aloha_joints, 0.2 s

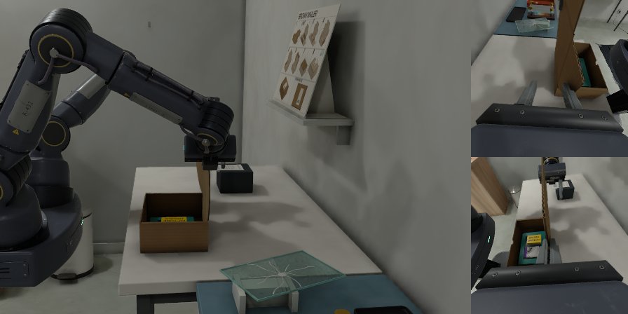R joints 6 30 3 90 37 67 -110, 503 -97 210, 1 82 -57, 100 -1 0, 2. L joints 34 44 34 81 13 66 -104, 531 157 151, -1 -82 -57, -100 2 -1, 51. Torso joints 469. Base. Camera 427 -1270 496, 12 97 -22, 99 -11 3
[0.596, 0.762, 0.599, 1.415, 0.223, 1.156, -1.809, 0.47, 0.111, 0.520, 0.049, 1.567, 0.643, 1.175, -1.925, 0.02, 0.469, 0.000, 0.000, 0.000]

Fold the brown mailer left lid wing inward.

[0.613, 0.716, 0.616, 1.522, 0.243, 1.098, -1.820, 0.47, 0.111, 0.516, 0.049, 1.573, 0.648, 1.162, -1.922, 0.00, 0.469, 0.000, 0.000, 0.000]
